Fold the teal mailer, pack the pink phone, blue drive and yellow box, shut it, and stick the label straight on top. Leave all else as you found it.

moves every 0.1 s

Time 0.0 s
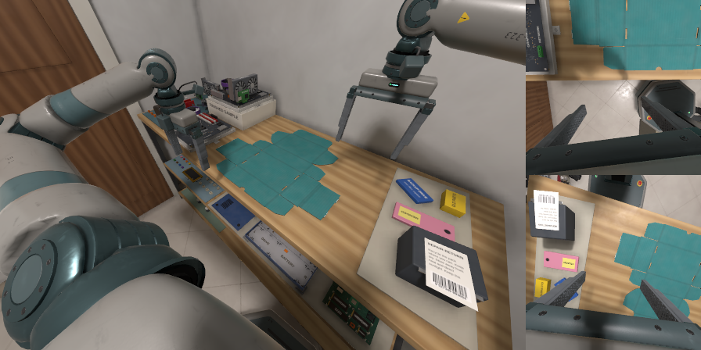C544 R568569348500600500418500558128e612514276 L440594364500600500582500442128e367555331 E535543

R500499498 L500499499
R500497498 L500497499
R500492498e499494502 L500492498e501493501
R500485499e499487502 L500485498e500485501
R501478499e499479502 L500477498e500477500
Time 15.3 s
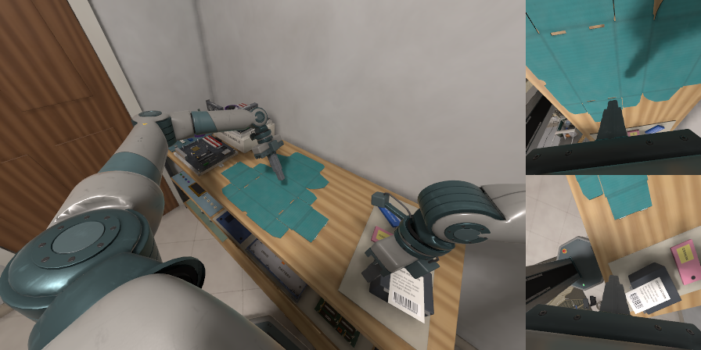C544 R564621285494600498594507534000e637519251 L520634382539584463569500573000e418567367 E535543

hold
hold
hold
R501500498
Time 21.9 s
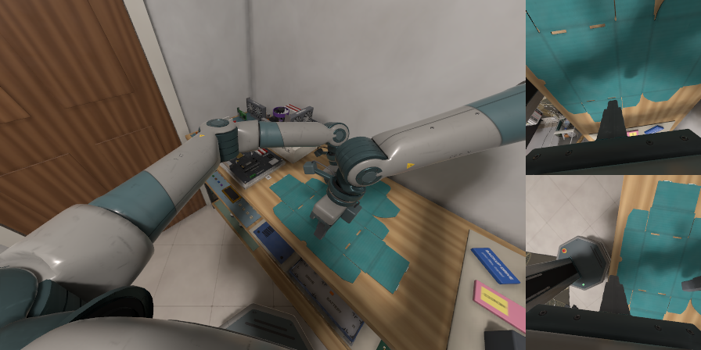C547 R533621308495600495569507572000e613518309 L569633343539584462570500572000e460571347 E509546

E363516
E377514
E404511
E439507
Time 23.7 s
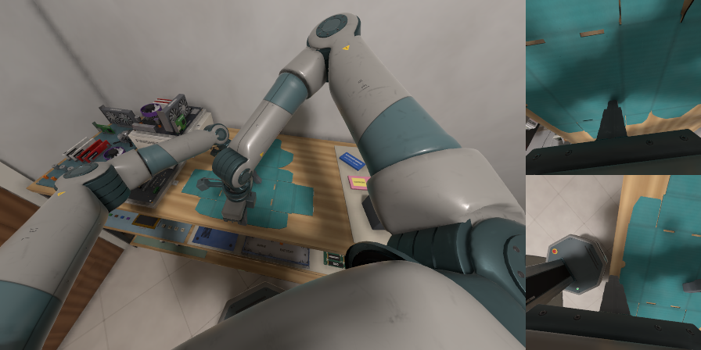C551 R483642312500600499520501598000e538532363 L496651364554583489520500598000e406582306 E476550

R500525499502500500500
hold
hold
L500513498
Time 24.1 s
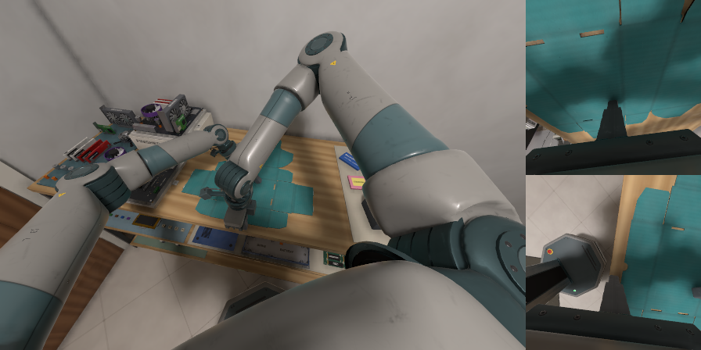C550 R483648312500600500520500598000e535538364 L496651364555583490520499598000e406583306 E476550

hold
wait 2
R499499500
hold
hold
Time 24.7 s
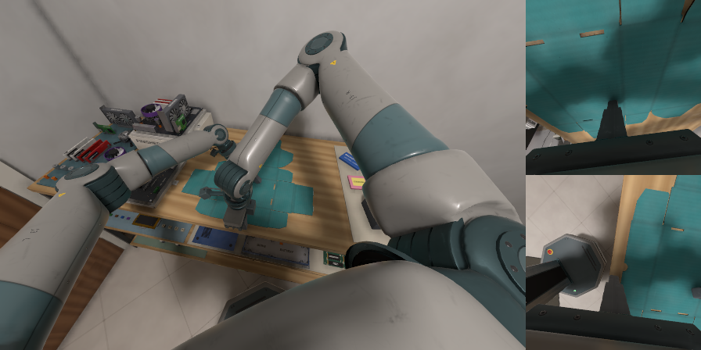C550 R483648312500600500520500598000e535538364 L496651364555583489520499598000e406583306 E476550

hold
R501511502
R502520504499500500500
R503519503
hold
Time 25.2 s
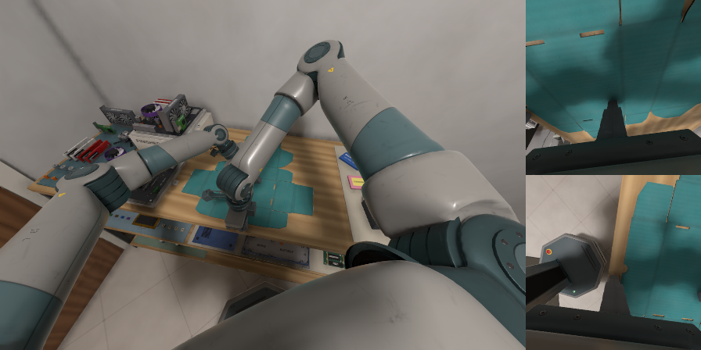C551 R483653313500600499520500598000e536543364 L496651364555583489520499598000e406583306 E476550

R501502501
R501502502
R502502508
R504501515e509495500
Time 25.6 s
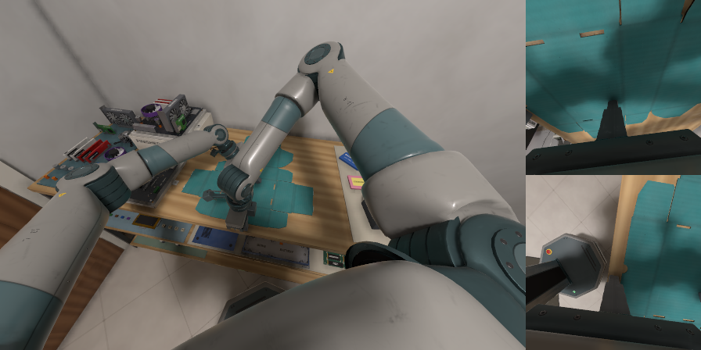C550 R483653314500600499519501598000e537543365 L496651364555583490520499598000e406583307 E476550

R504501516
hold
hold
hold
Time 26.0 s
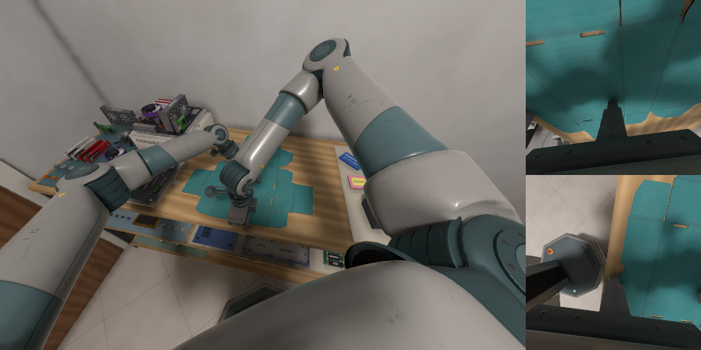C550 R484653316500600497519503598000e539541365 L496651365555583490519499598000e406583307 E476550

R502499508
R502496508
R502492508
R501488508
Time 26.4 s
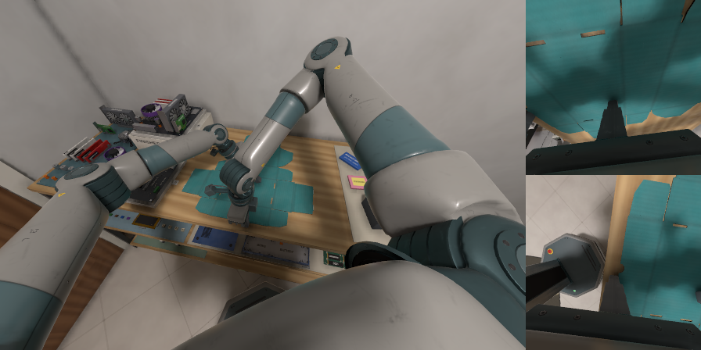C550 R484652316500600497519503598000e540540365 L496650365555583490519499598000e406583306 E476550

R501486508
R502486509
R502486509
R502486510
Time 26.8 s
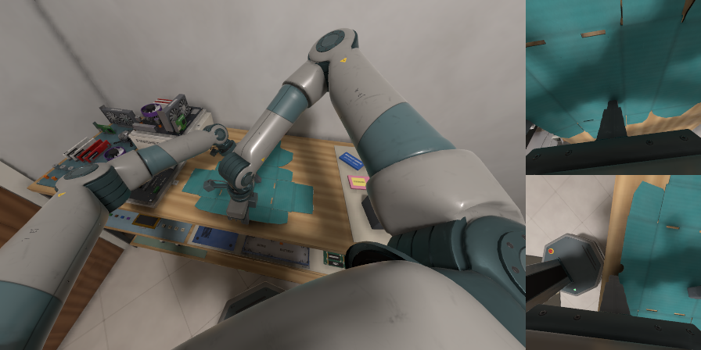C550 R484647317500600498519502598000e541537365 L496651365555583490519498598000e406583306 E476550

R502486512503500500500
R502487513e504484497
R503488514506500499500e499484497
R503490515508500499500e496486497
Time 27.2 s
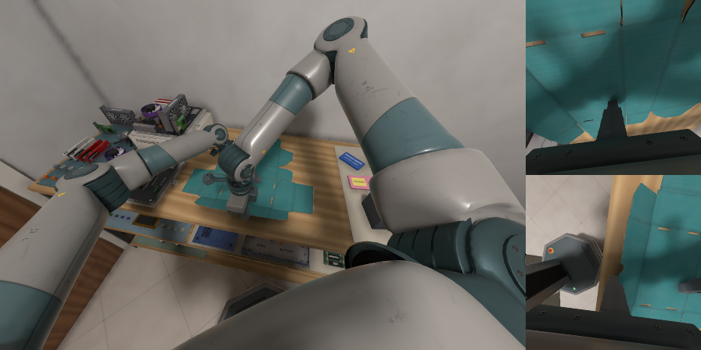C550 R485642320500600499519501598000e543532364 L496651365555583491519498598000e406583306 E476550

R503492516509500499500e494489497
R503494517508500499500
R503497518
R504500520505501499500
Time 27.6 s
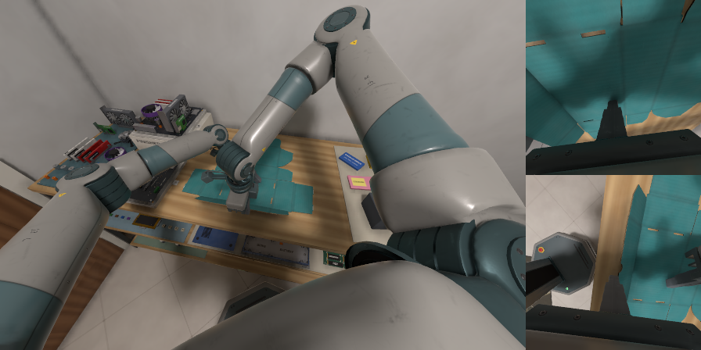C550 R485639323501600506519494598000e542528363 L496651365555583491519498598000e406583307 E476550

R504502522510501498500
R505502522515500497500
R505499524516500497500
R506499529513500497500e491493497
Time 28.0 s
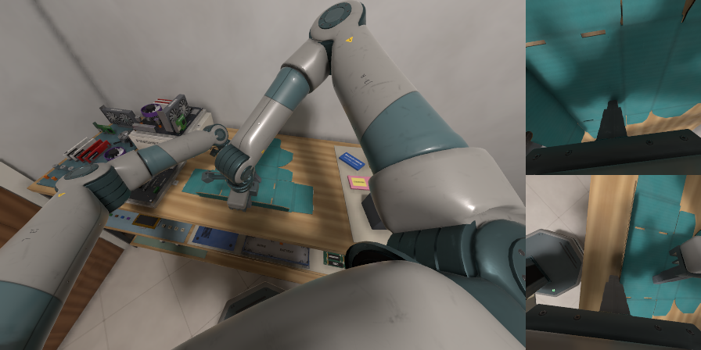C550 R487639330504598520519480596000e538526362 L496651365555583490519499598000e406583306 E476550

R507503533509500498500
R508509534507500498500e511510504
R508516531506500499500e516525508
R507522527505500499500e515531509
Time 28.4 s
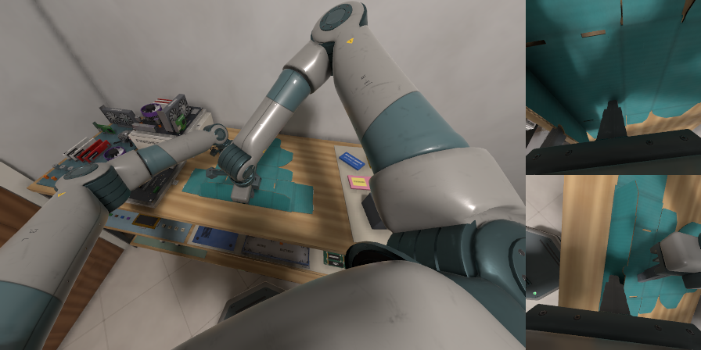C550 R489641342506595529518470594000e541528363 L496651365555583490519499598000e406583306 E476550

R506527521e513535508
R504529515e513539507
R503526510e509533505
Re508524504
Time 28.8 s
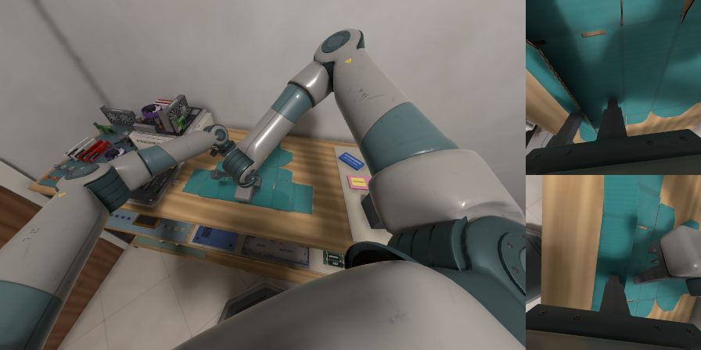C550 R489646347506594533518466592000e544538366 L495651366555583491519498598000e406583307 E476550

R503520506
hold
hold
hold
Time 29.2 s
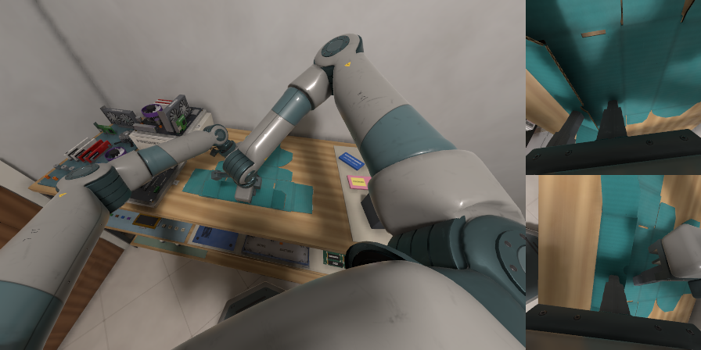C550 R490648348506594533518466592000e545540366 L496651366555583491519498598000e406583307 E476550

hold
hold
hold
hold
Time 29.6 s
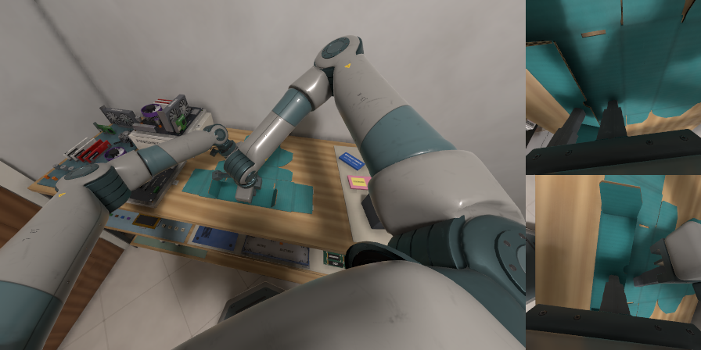C550 R490649348506594533518467593000e546541366 L496651365555583491519498598000e406583307 E476550

hold
hold
R501499497
R500487492
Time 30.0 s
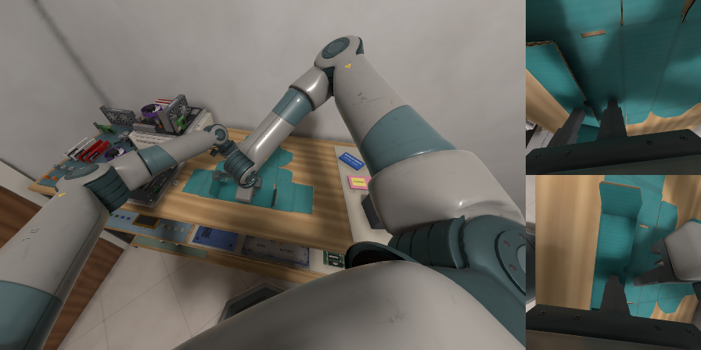C550 R490648348506594533518467593000e546540366 L496651365555583491519498598000e406583307 E476550

R498479484498500500500
R496476477497500501500e494482497
R495480471495500501500
R494485468494500501500
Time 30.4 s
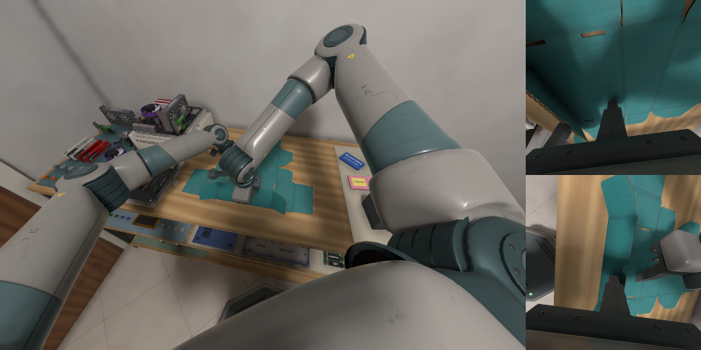C551 R489641340506595530518470594000e544535364 L496651365555583490519499598000e406583306 E476550

R494492467493500501500
R495495467492500502500
R503481472493500502500e506488498
R514463481494500501500
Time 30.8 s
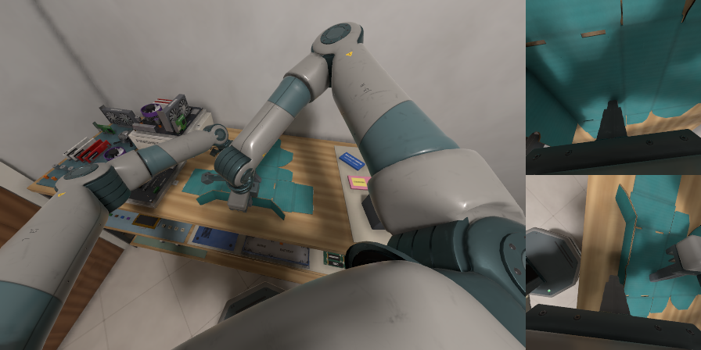C551 R487637329504598521519479596000e542533364 L496651365555583490519499598000e406583306 E476550

R531458497496500501500
R544468511496500500500
R553483523496500500500e585491492
R554494531496500500500e588500487
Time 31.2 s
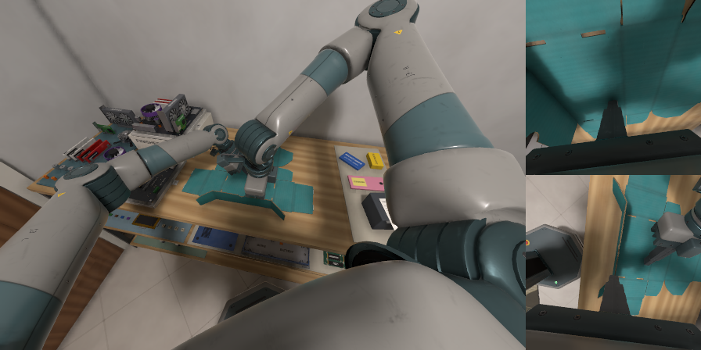C551 R501624331503599516519484597000e565524362 L496651365555583490519499598000e406583306 E476550

R550500538496501500500e584506483
R544503544497501500500e575512481
R534505551497500500500e559512482
R526507555497500500540e543511485
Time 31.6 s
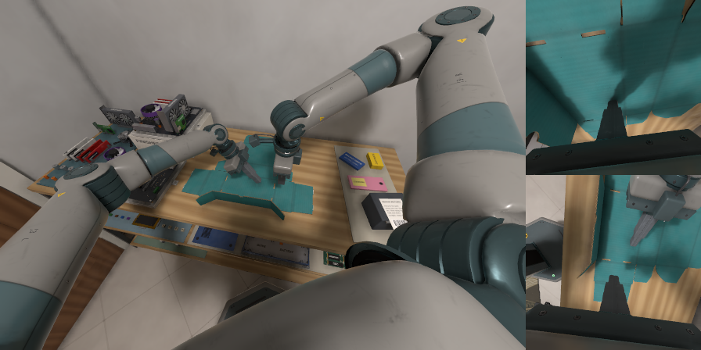C551 R517625346502599511519489597000e593528355 L495651365555583490519499598000e405583306 E476550

R518508559497500500540e525511491
R514508561498500500540e516509495
R510509562498500500540e505510500
R507510562498500501540e496510504
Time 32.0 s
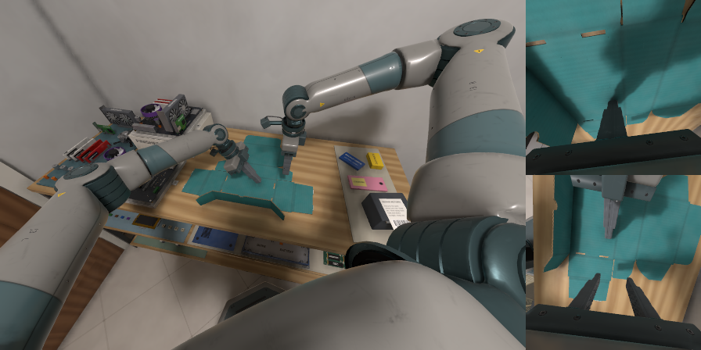C551 R523628368501600507519493598075e601531352 L495651365555583490519499598000e405582306 E476550

R501510562497500501540e486510509
R494510562498500501540e477510513
R486511560498500500513e466511517
R481511559498500500500e458512519
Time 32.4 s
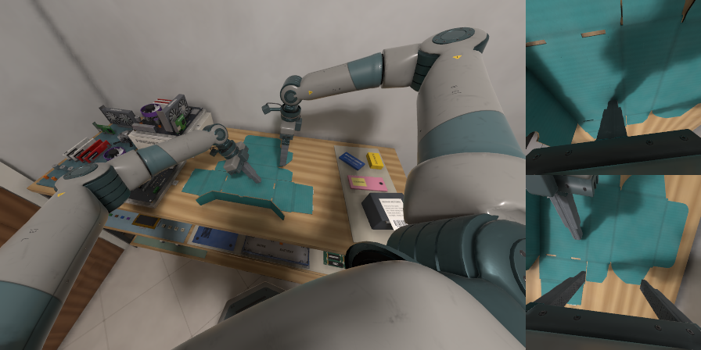C551 R522632391500600502520498598128e594535356 L495651365555583490519499598000e405582306 E476550

R477511558498500500500
R476512558498499501500
R475513556498499501500
R475515554498500501500
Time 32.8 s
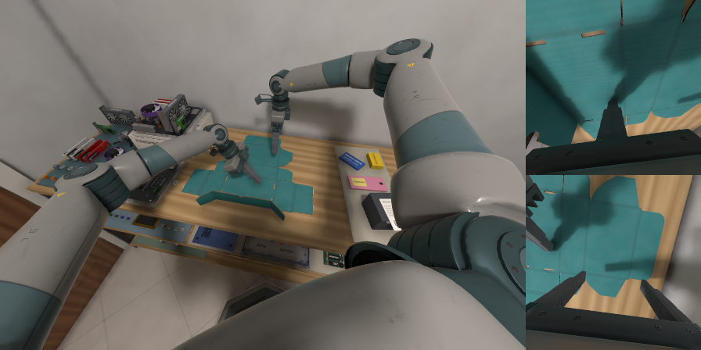C551 R515637413500600498519502598128e577542362 L496651364555583490519499598000e405582306 E476550

R474523546498500501500
R475532537498500501500
R482528522
R490515509
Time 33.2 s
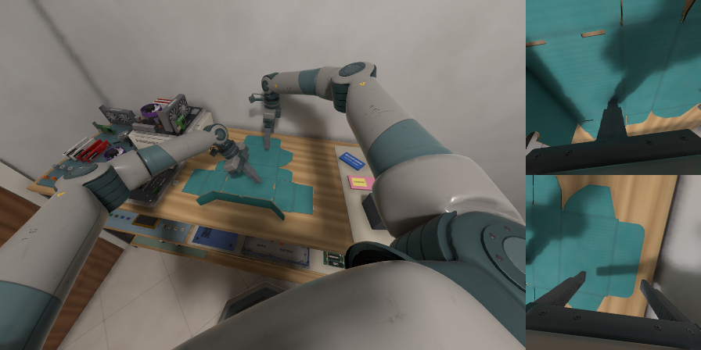C551 R507646427499600494519507598128e557554365 L496651364555583490519499598000e406582306 E476550

hold
R498500499
hold
hold
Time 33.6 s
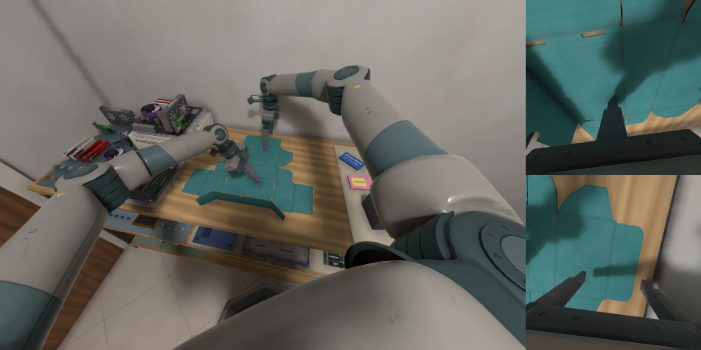C551 R506647428499600495519506598128e556555366 L496651364555583490519499598000e405582306 E476550

hold
hold
R499500498
hold
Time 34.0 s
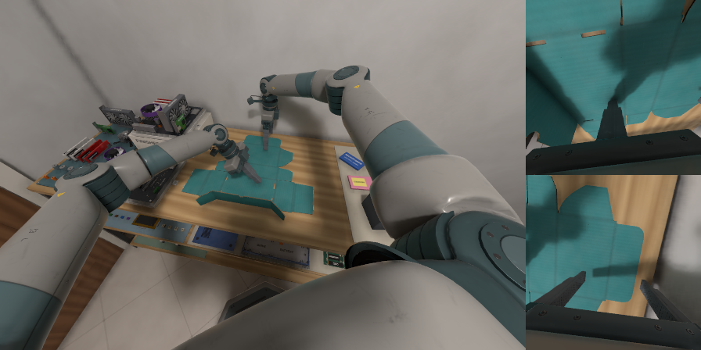C551 R506647427499600495519506598128e556555366 L496651364555583490519499598000e406582306 E476550

hold
R500500499
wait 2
R500510499
R499519499500500499500
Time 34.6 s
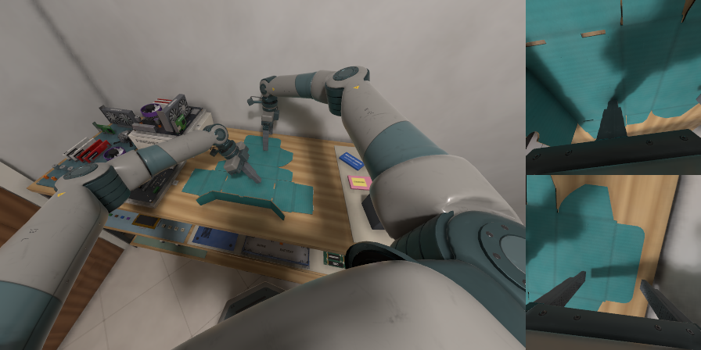C551 R506649427499600495519506598128e556555366 L496651364555583490519499598000e406582306 E476550

R499519499
hold
hold
R500503498
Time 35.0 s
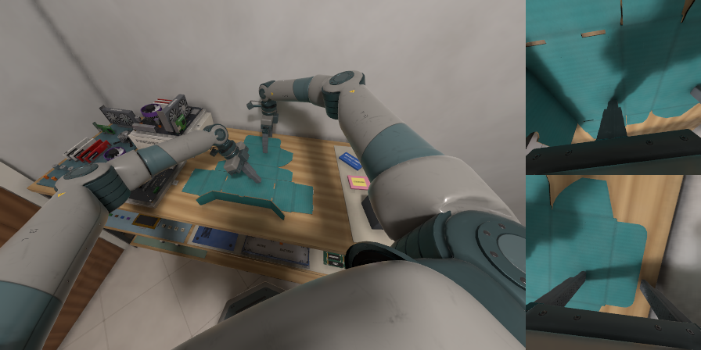C551 R506652428500600496520504598127e554558366 L496651365555583490519499598000e406583306 E476550

R498502491
R497502484
R497501484
hold
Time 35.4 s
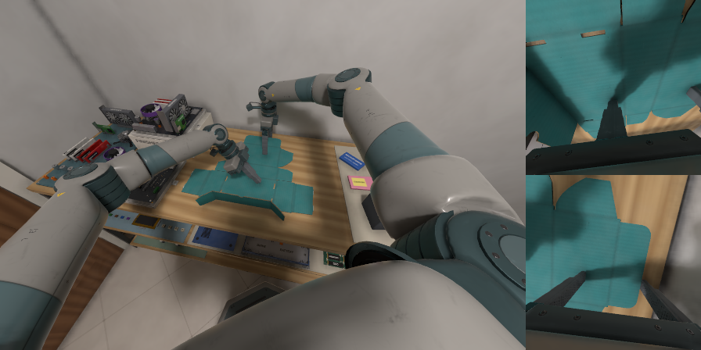C551 R505652425500600497520503598128e557556365 L496651364555583490519499598000e405582305 E476550

R498501491
R498500491
R498498491
R497496492
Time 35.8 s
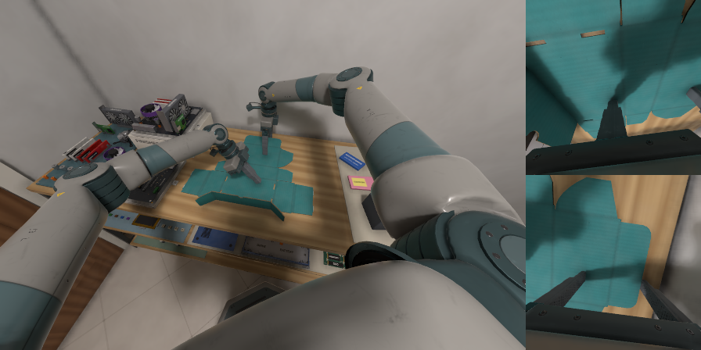C551 R505652424500600497519503598128e558555365 L495651364554583489520500598000e405582305 E476550

R497493492
R497490492
R497489491
R497488490e498493500
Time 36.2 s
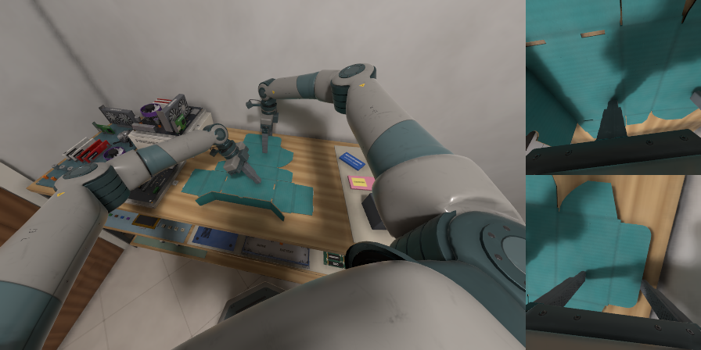C551 R505649424500600497520503598128e559554365 L495651364554583489520500598000e405582305 E476550

R497488488
R496488487
R496489486
R496490485
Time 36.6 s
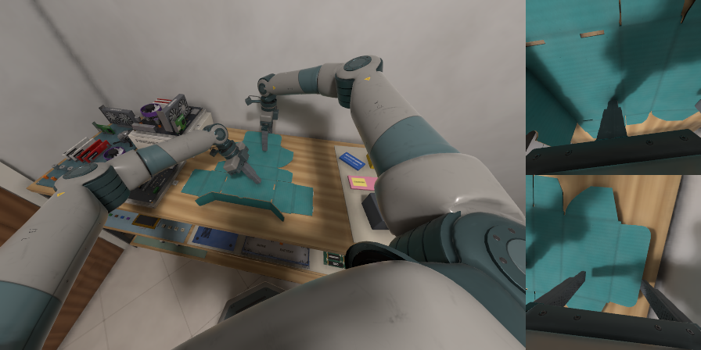C551 R505644423500600498520502598128e560549365 L495651363554583489520500598000e405582305 E476550

R496492483
R495493482
R495494481
R496495484
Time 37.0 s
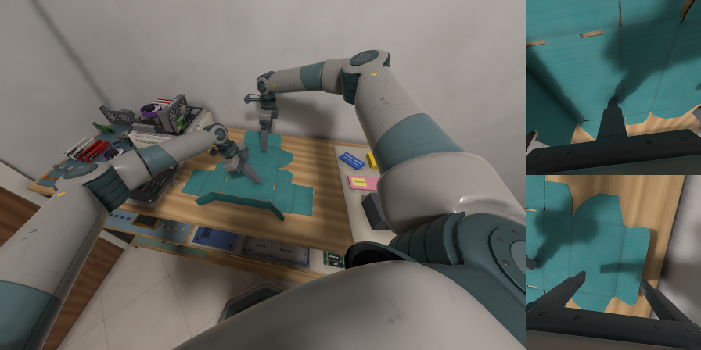C551 R504640419500600498520502598128e563546365 L495651364554583489520500598000e406582306 E476550

R496498483
R496501482
R496504484
hold
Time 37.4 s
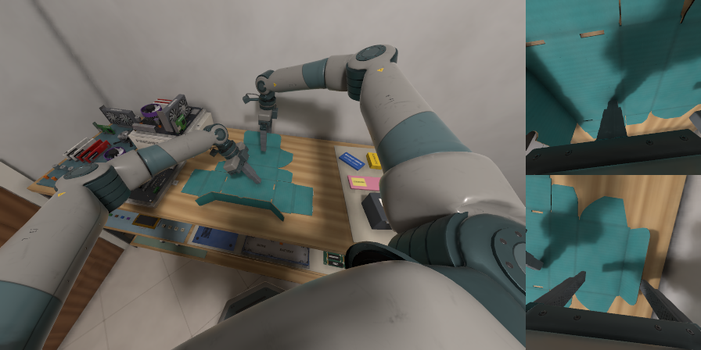C551 R504638417500600500520500598128e565544365 L495651364554583489520500598000e406582306 E476550

hold
hold
R499497497
R501488503
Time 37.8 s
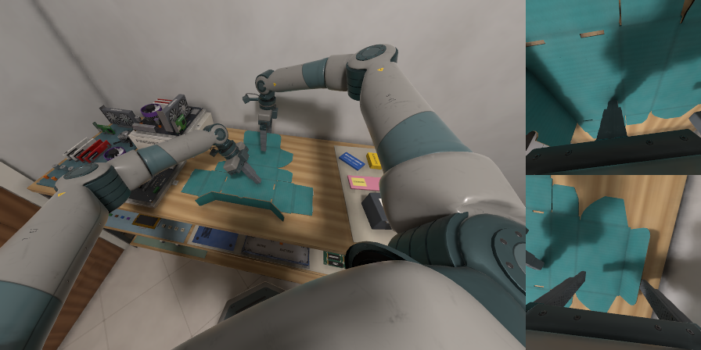C551 R504638417500600498520502598128e565544365 L495651364554583489520500598000e406582306 E476550

R503490512
R505499519
R505515521
R504525518
